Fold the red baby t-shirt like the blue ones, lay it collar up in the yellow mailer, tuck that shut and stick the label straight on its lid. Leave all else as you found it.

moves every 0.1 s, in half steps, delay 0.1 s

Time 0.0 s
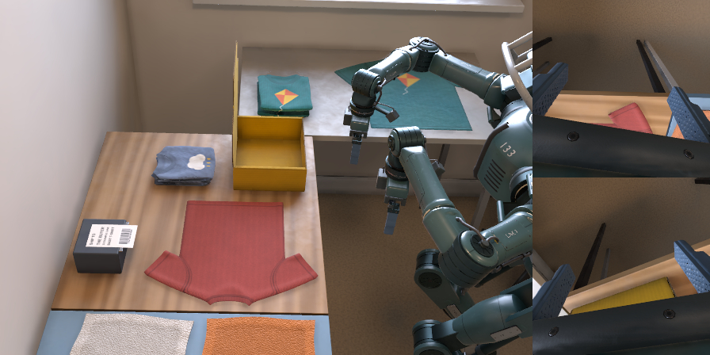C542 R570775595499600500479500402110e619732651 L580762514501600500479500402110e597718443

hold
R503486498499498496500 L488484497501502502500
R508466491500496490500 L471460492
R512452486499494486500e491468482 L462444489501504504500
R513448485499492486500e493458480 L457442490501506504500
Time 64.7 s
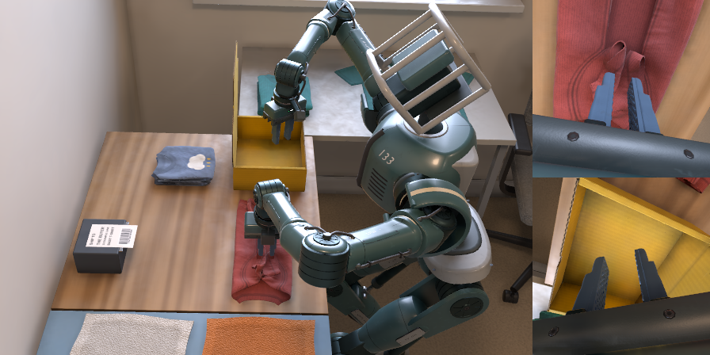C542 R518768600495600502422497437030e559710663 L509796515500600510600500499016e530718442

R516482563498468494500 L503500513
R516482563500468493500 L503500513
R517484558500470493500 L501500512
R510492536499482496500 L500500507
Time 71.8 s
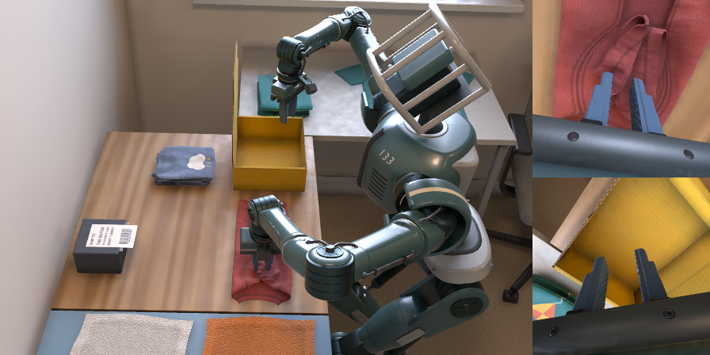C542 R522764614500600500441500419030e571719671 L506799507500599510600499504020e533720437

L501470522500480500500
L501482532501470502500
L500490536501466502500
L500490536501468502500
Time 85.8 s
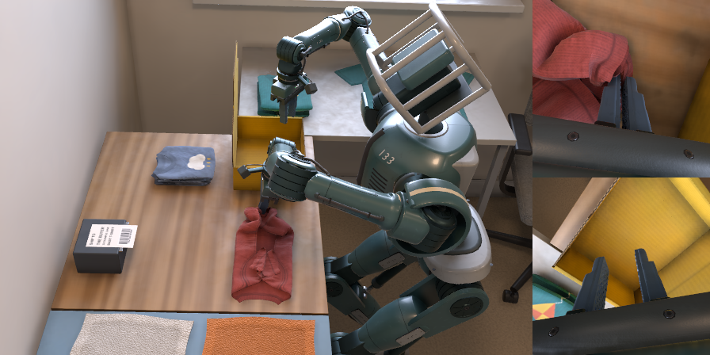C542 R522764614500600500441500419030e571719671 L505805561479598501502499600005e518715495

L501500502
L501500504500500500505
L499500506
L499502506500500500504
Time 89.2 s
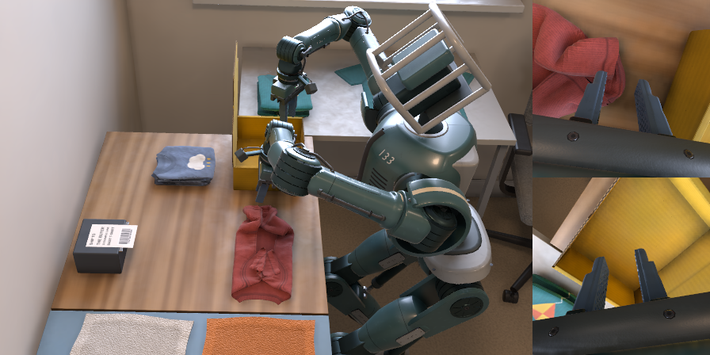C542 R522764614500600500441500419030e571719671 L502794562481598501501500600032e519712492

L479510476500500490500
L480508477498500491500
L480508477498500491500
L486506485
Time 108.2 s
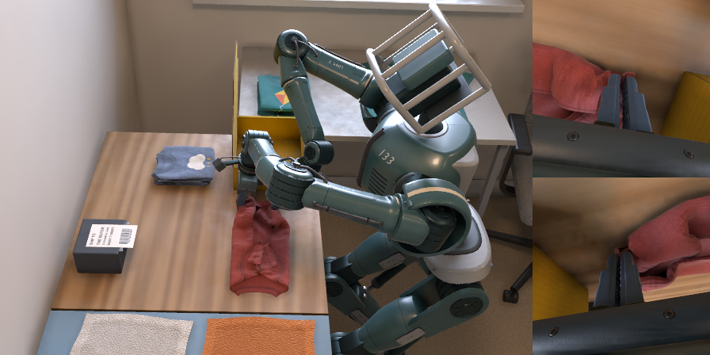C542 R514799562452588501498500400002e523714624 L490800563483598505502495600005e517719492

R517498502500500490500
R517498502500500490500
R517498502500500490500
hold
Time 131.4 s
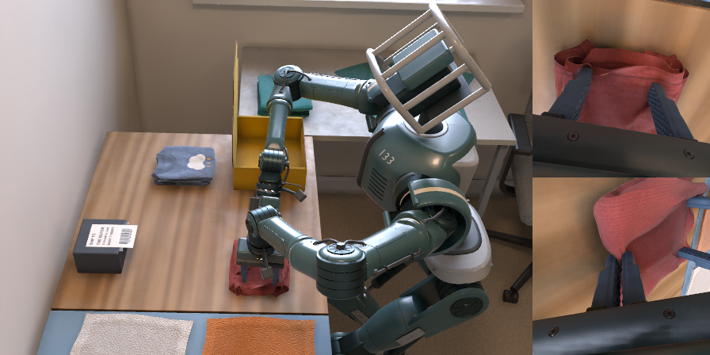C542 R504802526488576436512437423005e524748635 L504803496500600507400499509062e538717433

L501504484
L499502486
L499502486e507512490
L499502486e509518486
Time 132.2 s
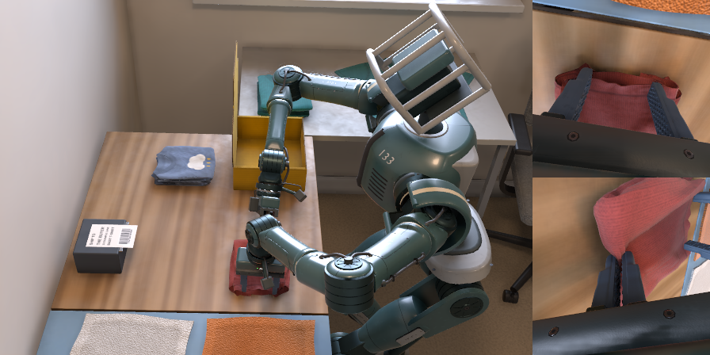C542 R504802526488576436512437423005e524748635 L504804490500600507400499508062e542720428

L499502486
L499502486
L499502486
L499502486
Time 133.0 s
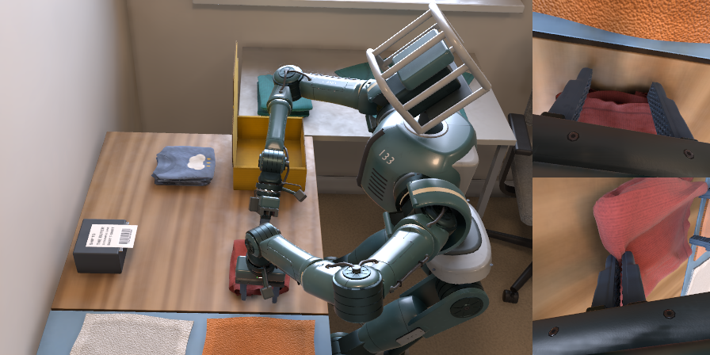C542 R504802526488576436512437423005e524748635 L504805484500600507400499508062e545723424

hold
L499484496
L499468488
L497460487
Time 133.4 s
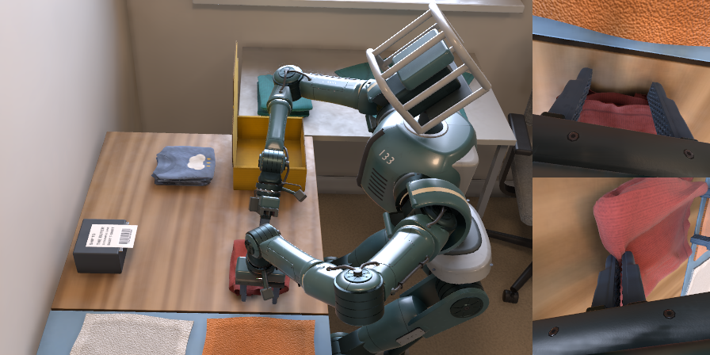C542 R504802526488576436512437423005e524748635 L504802484500600507400499508062e547722423

L497460487499502498528
L497452490
L496442495497504500500
L498438497494504499500
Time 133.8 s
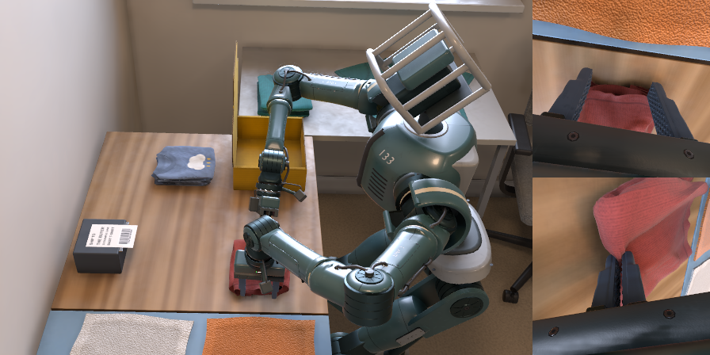C542 R504802526488576436512437423005e524748635 L503793481500600506400500509062e550719422

L498438497494504499500
L498440497496504501500
L495440496496506501500e503474508
L495440496494506499500e503470510
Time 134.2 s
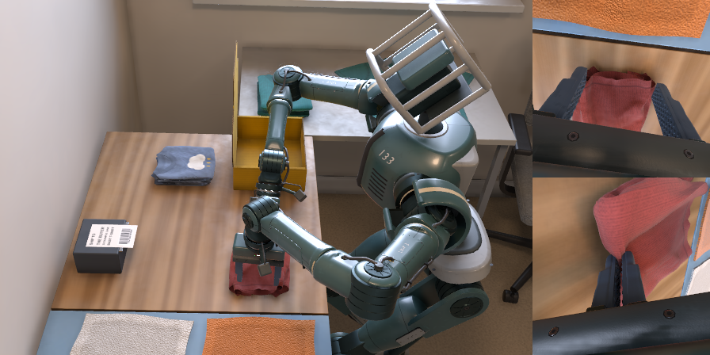C542 R504802526488576436512437423005e524748635 L503780481500600503401500513082e551714423

L496442498494504499500
L499464498497502500500
hold
hold
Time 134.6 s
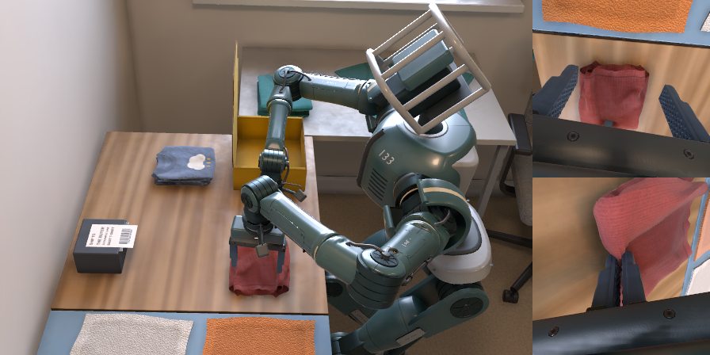C542 R504802526488576436512437423005e524748635 L502770480500600500401500516090e551711424

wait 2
L500500500
hold
R500498500
R502484496500500497500
R501470492499500496500
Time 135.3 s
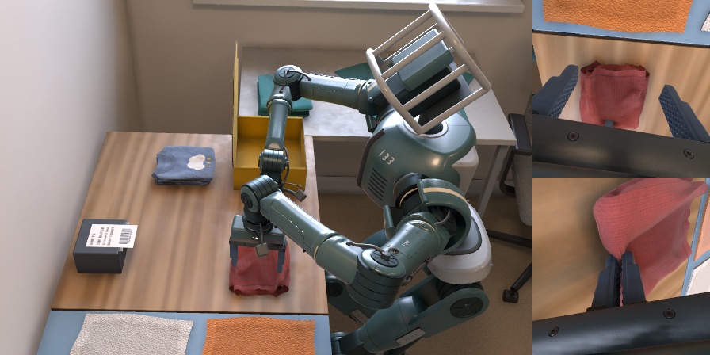C542 R504801526489576436511437423005e524747634 L502770480500600500401500516090e551711424

R500462490499500496500
R498460491499500496500
R500460487502500496500e491468484
R499460483503500498500e489468483
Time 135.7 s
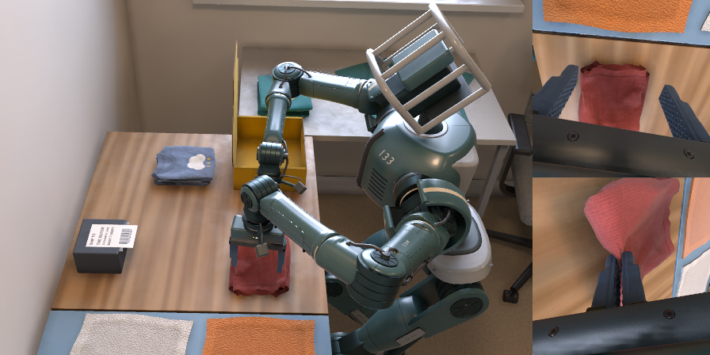C542 R504792524491576436509437423005e522742633 L502770480500600500401500516090e551710424

R498460481504502499500
R498462481506502501500
R499464478508500501500
R501466474510500500500
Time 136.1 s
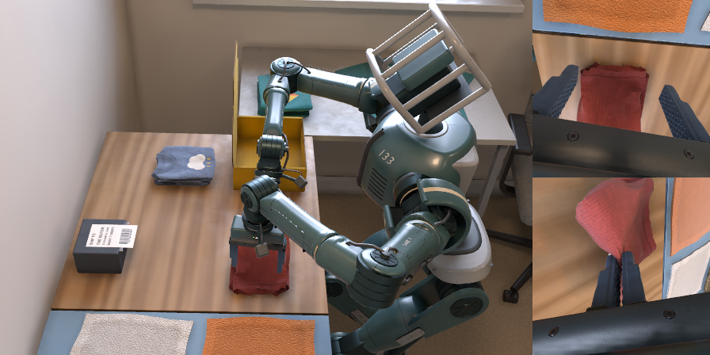C542 R504784520491579440509440420005e520736627 L502770480500600500401500516090e551710424

R499466473510502500500
R499468473512502499500
R499472476513502500500
R499478476513500500500
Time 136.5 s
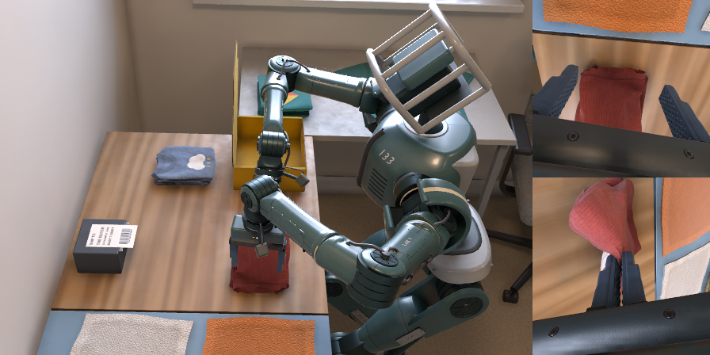C542 R504778514491584447507447415005e517730618 L502770480500600500401500516090e551710424

R499482478513500500500
R499484478514502499500
R500484477516502501500
R500480477516502501500
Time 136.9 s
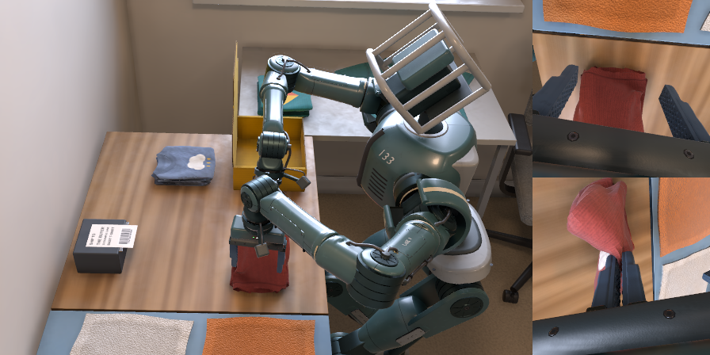C542 R504774509490589456506457410005e516724608 L502770480500600500401500516090e551710424

R500470487516502501500
R499460496517504499500
R500454500517504499500
R500454503517504499500
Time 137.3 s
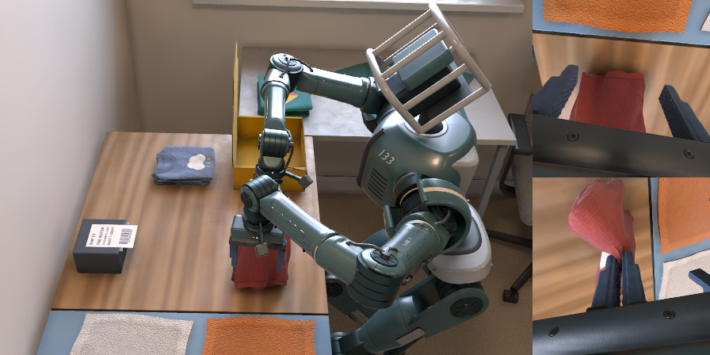C542 R504766507490594468504468405005e517717600 L502770480500600500401500516090e551710424

R501458514517504499500
R503460523517502499500
R502460529517502499500
R503460530517502499500
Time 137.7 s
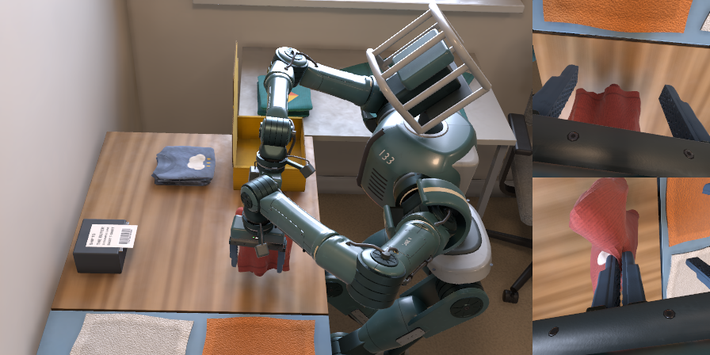C542 R505757512490597480502480402005e520710597 L502770480500600500401500516090e551710424

R503460530517502499500
R503462530517502499500
R502468536514502499500
R503474543510500500500e510476520
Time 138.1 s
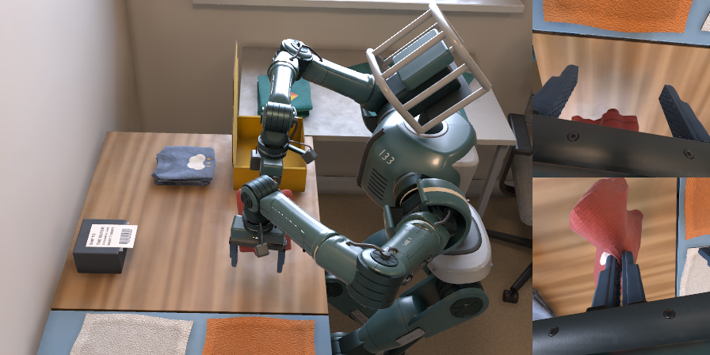C542 R505750518490599492500492400005e522705597 L502770480500600500401500516090e551710424

R504476548508500501500
R504476548508500501500
R504478545507500500500
R504480542507502500500
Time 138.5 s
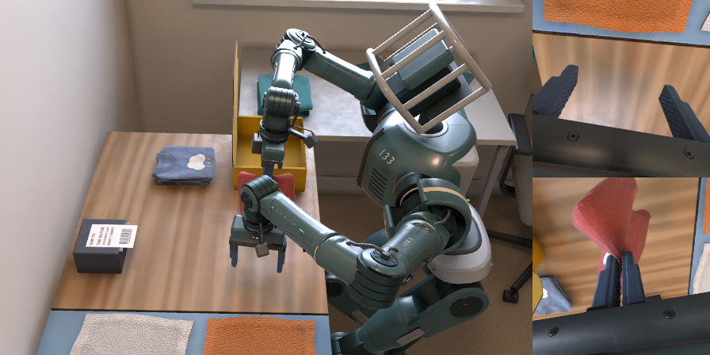C542 R506745528489599498501498400005e524701603 L502770480500600500401500516090e551710424

R503486528
hold
R498500501502500499500
hold
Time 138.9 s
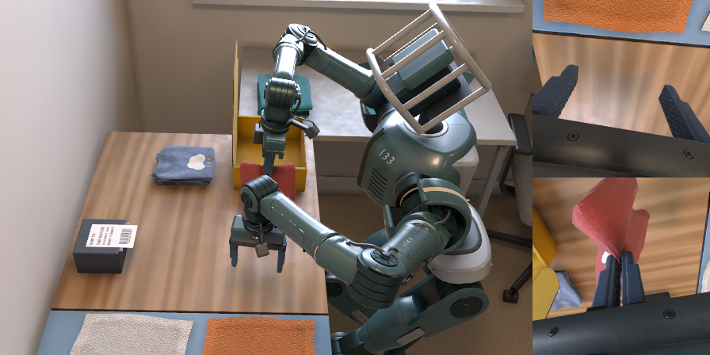C542 R506743532489599500500500400005e525700605 L502770480500600500401500516090e551710424

hold
hold
hold
hold
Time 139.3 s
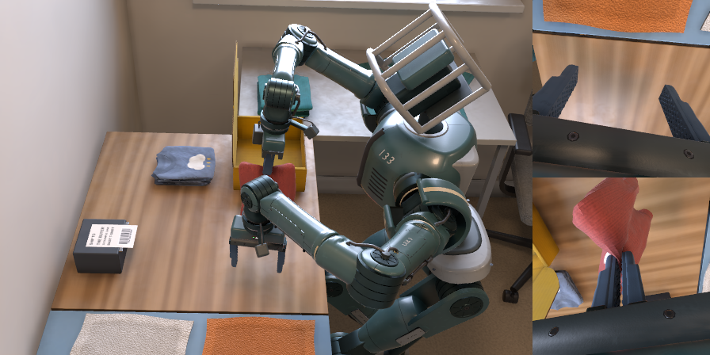C542 R506743532490599500500500400005e524700605 L502770480500600500401500516090e551710424

hold
hold
hold
hold
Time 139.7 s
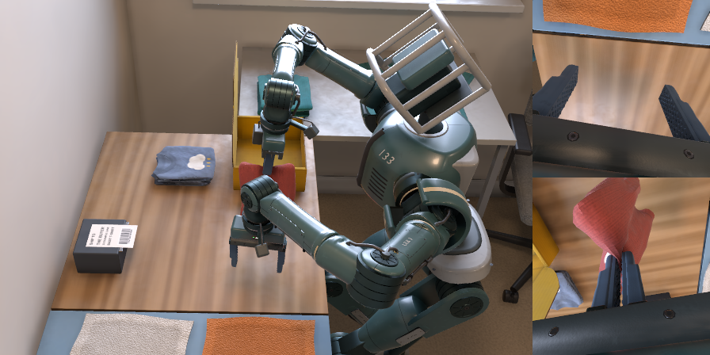C542 R506743532490599500500500400005e524700605 L502770480500600500401500516090e551710424

hold
hold
hold
hold
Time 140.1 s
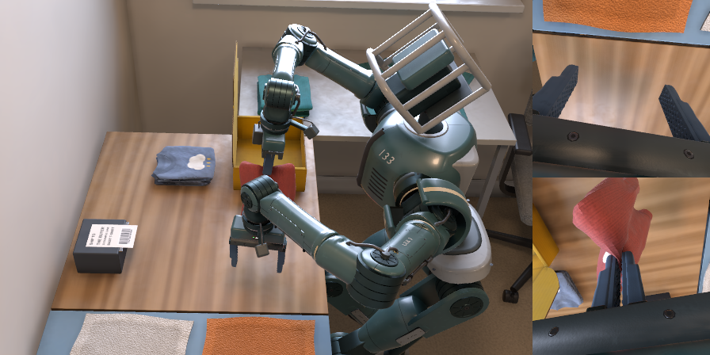C542 R506743532490599500500500400005e524700605 L502770480500600500401500516090e551710424

hold
hold
hold
hold
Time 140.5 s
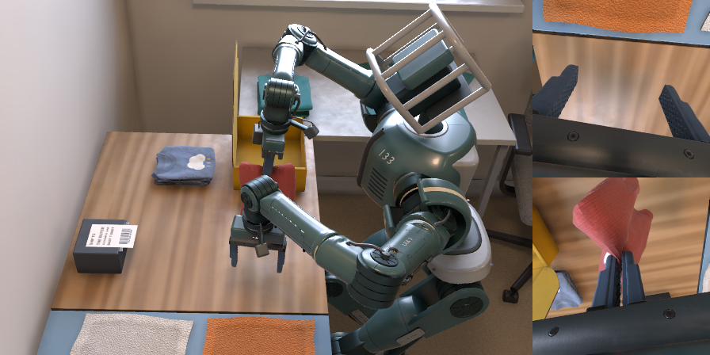C542 R506743532490599500500500400005e524700605 L502770480500600500401500516090e551710424

hold
hold
hold
hold
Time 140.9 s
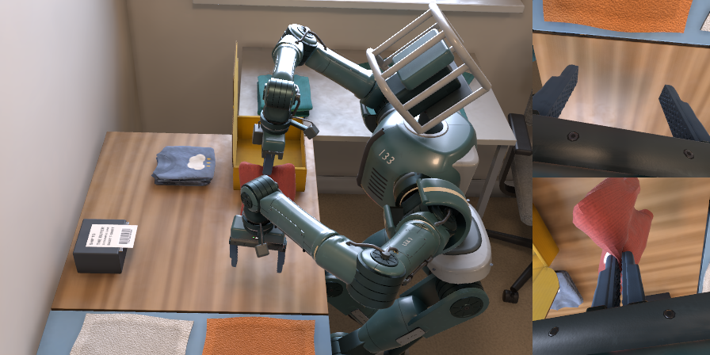C542 R506743532490599500500500400005e524700605 L502770480500600500401500516090e551710424

L501500502503500500520
L502498506513500500500
L503498510526500501500
L503496513533500500500
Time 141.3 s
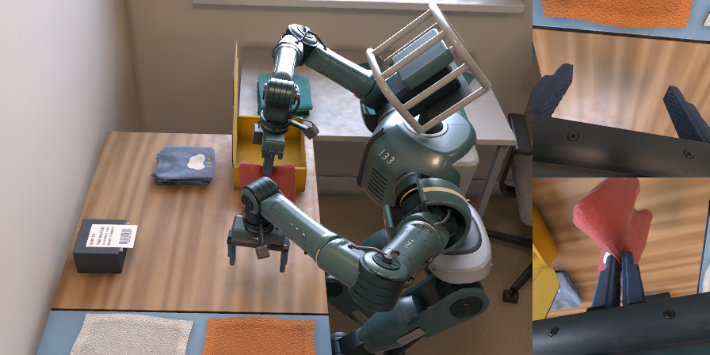C542 R506743532490599500500500400005e524700605 L502770481500600509401499515110e553713422

L505496516534500499500
L505494516534500499500
L504494515534500499500
L504494512534500499500
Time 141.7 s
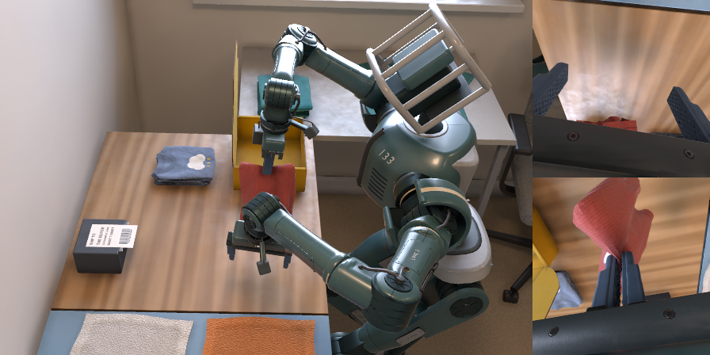C542 R506743532490599500500500400005e524700605 L503769485501594534401496515110e559719417

L505494514533500500500
L504492515534500502500
L504494515534500499500
L504492512534500499500
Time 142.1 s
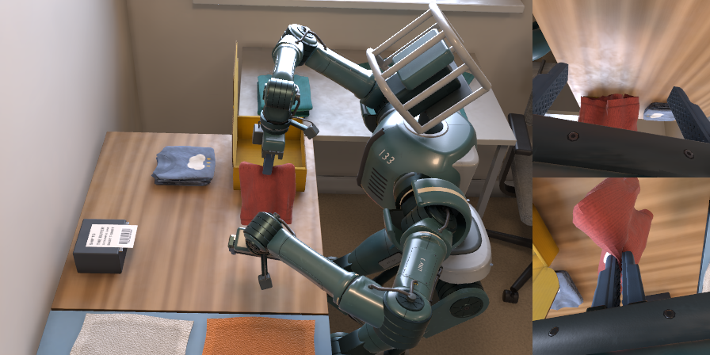C542 R506743532490599500500500400005e524700605 L504767488501583556401492513110e564725413

L505492514533502500500
L505492514533502500500
L504492512532500499500
L502494506520498500500
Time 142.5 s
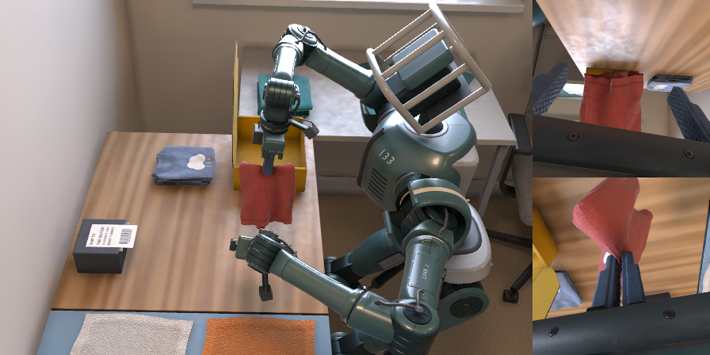C542 R506743532490599500500500400005e524700605 L505765490501567574401490511110e568730411

L501498502507500500500
hold
L498500501500500500500
L500500500
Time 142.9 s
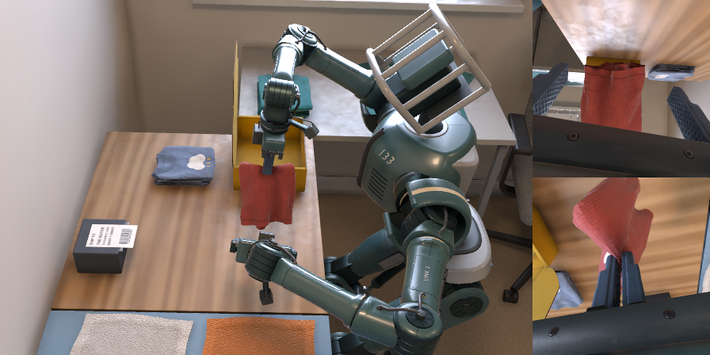C542 R506743532490599500500500400005e524700605 L505765491501564577401489510110e569731411

hold
hold
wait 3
R502498526 L500498510497500500500
R503496553 L500496520
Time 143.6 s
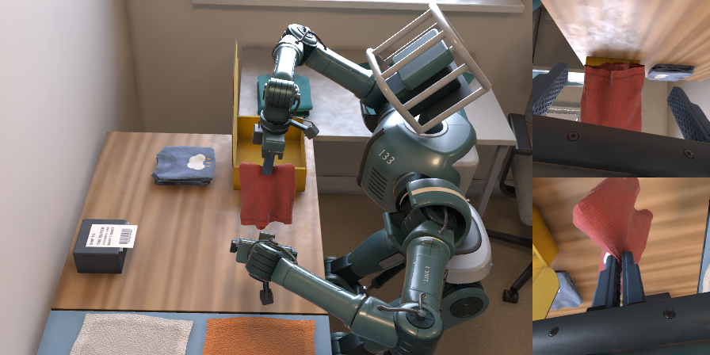C542 R506743532490599500500500400005e525700607 L505765491501564577401489510110e568730411

R504496568 L501494524494500499500
R504496565 L501494522494498499500
R503496563 L501494522e488484507
R503494563 L500494523497500500500
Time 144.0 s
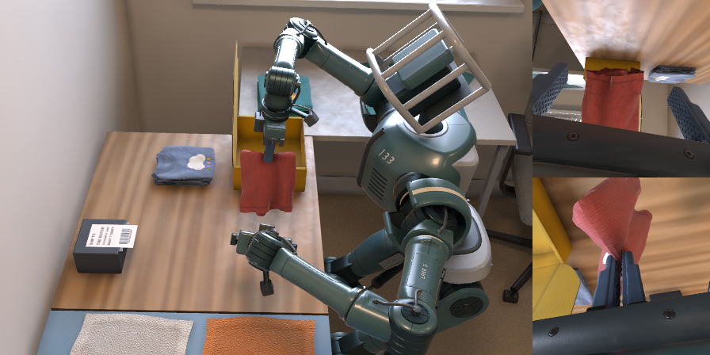C542 R507742546489599500500500400005e527702620 L505764495501567574401490510110e566728412

R504494565501502502500 L500494523494500499500
R504496565e525504559 L500494523494498499500
R503496563e527504555 L501494522494498499500
R503496563500500500500 L501494522
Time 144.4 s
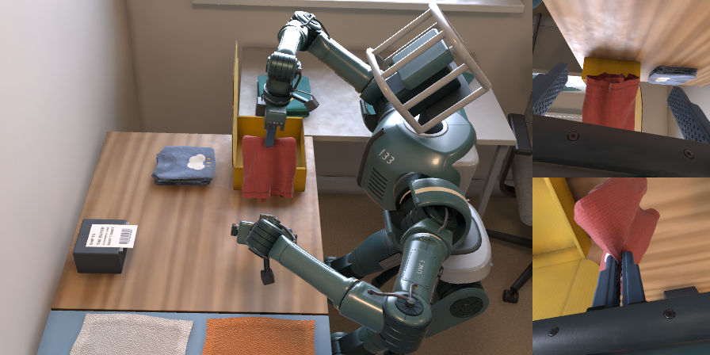C542 R508741560489599500499500400005e532703633 L505763500500570572401491509110e562725414

R503494563 L499494521496500498500
R503494563 L500494523494500499500
R503496563 L501494522494498499500
R504496565 L501496522
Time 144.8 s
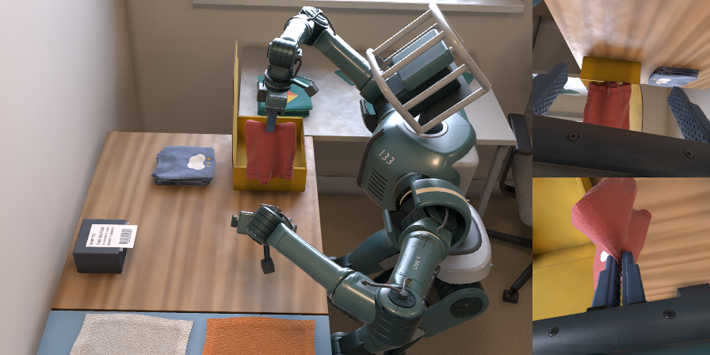C542 R508740573488599500499500400005e537706644 L505761505501572569401492510110e559723416

R504496565 L500494523497500500500
R503496563501502502500e537512545 L500494523494500499470
R501498564503502500500e536510540 L501492527494498499500
R503498566e536512538 L501492532494498499500
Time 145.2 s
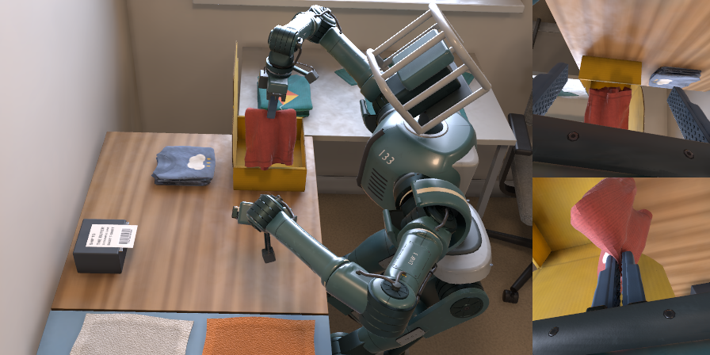C542 R509739587488599500498500400005e545710654 L505760510501574567401493509105e555719419

R503500566504500499500e541504534 L501492534494500499500
R503500566506500501500e541504531 L500492536494500499500
R503498563506500501500e537510529 L500490536494500499500
R501500564504502499500e533516527 L501492534494498499500
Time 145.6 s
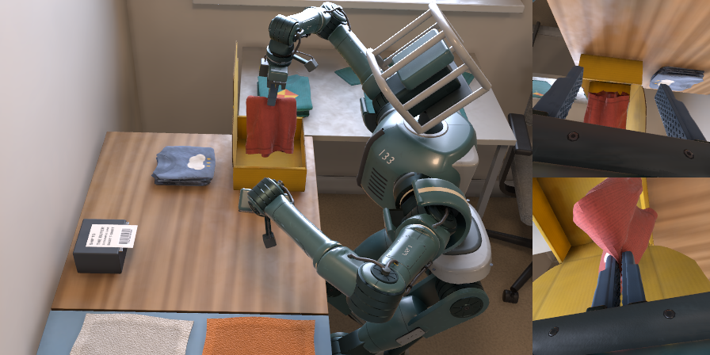C542 R510739601488599503498503400005e553712661 L505758517501577564401494509080e549715424

R500500566504502499500 L501492534494498499500
R503500566506500501500 L501492534494500499500
R503500566507500500500 L500490536496500501500
R501500564 L501490537496498501500
